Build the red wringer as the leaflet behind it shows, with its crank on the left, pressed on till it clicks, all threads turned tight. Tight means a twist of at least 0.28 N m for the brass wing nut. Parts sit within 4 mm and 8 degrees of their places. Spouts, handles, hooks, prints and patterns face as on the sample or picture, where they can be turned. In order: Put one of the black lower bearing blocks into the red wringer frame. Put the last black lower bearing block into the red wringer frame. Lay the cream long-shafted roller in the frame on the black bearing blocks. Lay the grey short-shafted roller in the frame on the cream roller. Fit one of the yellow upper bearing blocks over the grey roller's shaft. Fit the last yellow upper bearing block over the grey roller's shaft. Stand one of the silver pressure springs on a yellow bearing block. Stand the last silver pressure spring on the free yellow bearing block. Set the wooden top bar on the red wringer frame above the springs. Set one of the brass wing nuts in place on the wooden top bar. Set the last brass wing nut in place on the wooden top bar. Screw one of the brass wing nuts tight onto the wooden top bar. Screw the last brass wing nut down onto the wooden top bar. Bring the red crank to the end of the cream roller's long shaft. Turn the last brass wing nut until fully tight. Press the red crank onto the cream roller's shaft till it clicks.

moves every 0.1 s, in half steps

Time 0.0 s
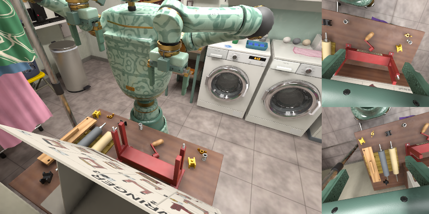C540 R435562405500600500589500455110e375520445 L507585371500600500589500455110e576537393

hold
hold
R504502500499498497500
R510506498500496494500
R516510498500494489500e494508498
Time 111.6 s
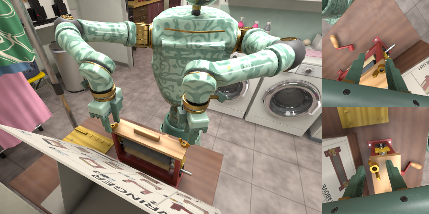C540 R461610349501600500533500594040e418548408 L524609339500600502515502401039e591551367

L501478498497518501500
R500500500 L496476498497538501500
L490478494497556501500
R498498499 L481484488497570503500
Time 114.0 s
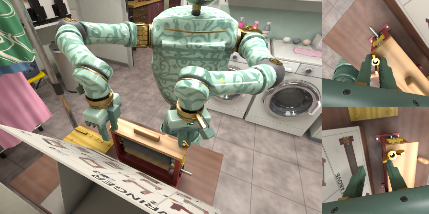C540 R461608340501600500533499595041e423548402 L520611333500600500401500485015e584567366

R454500516e476496527 L501500503500530500500
R463498532e468502534
R488498540
R514498538500498500500
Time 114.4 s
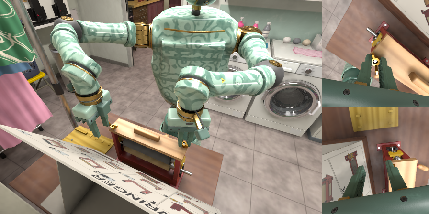C540 R453608343501600500533500594040e418548408 L520611333499600500400499501015e584568366

R535500525
R547498507
R547498485
R536498470
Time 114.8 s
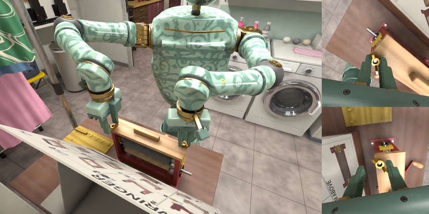C540 R462608346500600500532500595040e420547405 L520611333499600500400499502015e584568366

R511500463
R486500466
R465500479
R454500496
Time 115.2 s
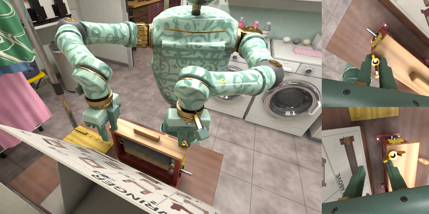C540 R460608339501600500532499595040e423548402 L520611333499600500400499502015e584568366

R456500518
R468500536
R491498542499498502500
R515498537
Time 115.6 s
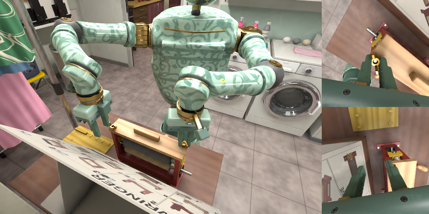C540 R453609345500600499531500595040e417549408 L520611333499600500400499502015e584568366

R536498522
R550498506
R548498483
R535500467
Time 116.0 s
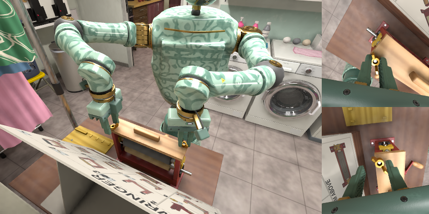C540 R462609346500600500531500595040e420548405 L520611333499600500400499502015e584568366

R507500462
R483498467
R464498483e496502505
R455500499e485500515
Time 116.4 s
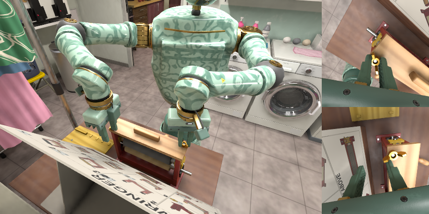C540 R461609339500600500531500595040e423548402 L520611333499600500400499503015e584568366

R468500504
R488500504
hold
R502498501
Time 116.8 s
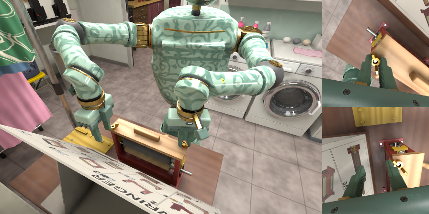C540 R455609339500600500531500595040e421549403 L520611333499600500400499503015e584568366

L501500503500504500500
L501500503500516500500
L501500503500528500500
L501500503500536500500
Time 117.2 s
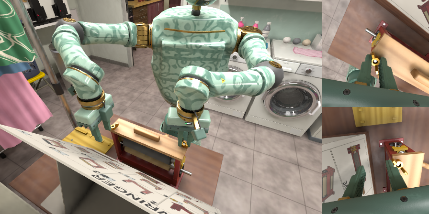C540 R456609339500600500531500595040e421549403 L520611333499600500401499513015e584568366

L501500503500536500500
L501500503501526498500
hold
L502500501500510500500
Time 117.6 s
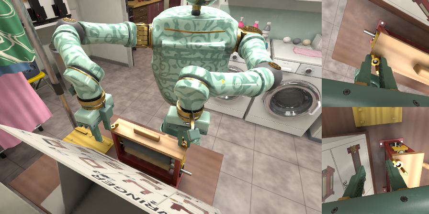C540 R456609339500600500531500595040e421549403 L520611333499600500403499524015e583569366

hold
hold
R503490499 L501500503500506500521
R506482500500498500500
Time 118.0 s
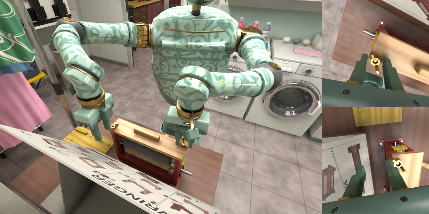C540 R456608339500600500531500595040e421548403 L519611333499600500403499525030e583569366

R511480511500490500500
R513480525500478500500 L502498501
R516488539500468500500
R516498546500466500500 L500496500
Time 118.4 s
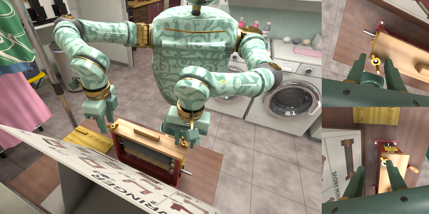C540 R459605345500600499513501599040e420547406 L520611333499600500404499527036e584570366

R511512535500474500500 L497484501500494500500
R507524520500484500500 L495470502499486502500
R504524510503492499500 L490448502498468504500
R503518503 L486430503497450507500
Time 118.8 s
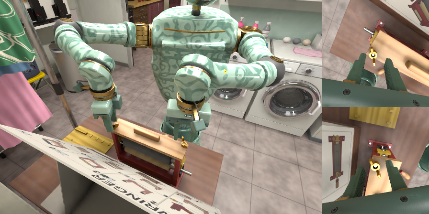C540 R460609349500600500502500600040e417550408 L518602333497600499400497509036e583565366

R502510501500500500500 L477418508496440509500
R499504502500500500460 L470416514498436510500
L468426524499440508500
L470448531499446508500
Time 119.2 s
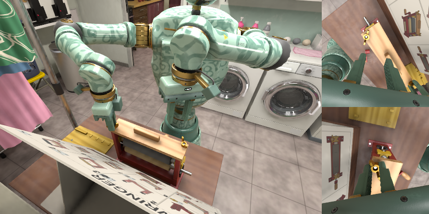C540 R460610349500600500502500600016e417550407 L513587336492600495405491469036e581551368

L472476536501452509500e501466507
R502498501500504500500 L479508541501456509500e514482502
R502498501500522500500 L485540546502450510500
R502498501500542500500 L492564546504440512500
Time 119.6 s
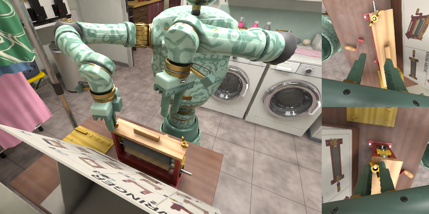C540 R460610349500600500514500599015e417550407 L507591346487599492428485432036e583547369

R502498501500564500500 L496578542505436515500
R502498501499582502500 L499584539505434515500
R502498501499590502500 L501586533506432516500
R502498501500592500500e508472501 L502588531508432516500
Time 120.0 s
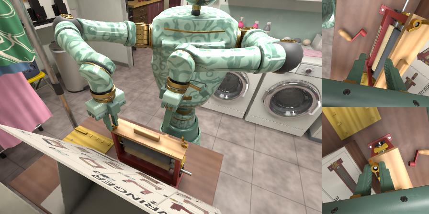C540 R460610349500600500569500572015e418547408 L507610354481597488473483405036e590552366

R502498501500590500500 L504588528508434516500
R502498501500588500500 L503588525508434516500
R502498501502590501500 L500590522509434519500
R500498500502588501500e504490500 L499590517511436520500
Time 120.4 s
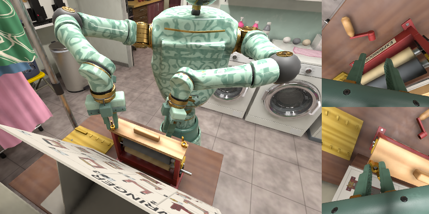C540 R460610349500600500599500513015e420541408 L507629359476596484524490404036e592561365

R500498500500572500500 L500580511510442517500
R500498500500554500500 L497568507509452515500
R500498500500530500500 L495546502506466511500
L496526500503478508500
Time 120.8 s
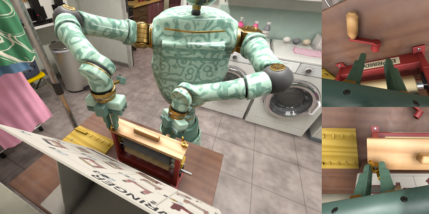C540 R460610349501600500598499479015e421540408 L506643360472594481554499416036e592570365

L498512499
hold
L500498500500500500500
L500498500
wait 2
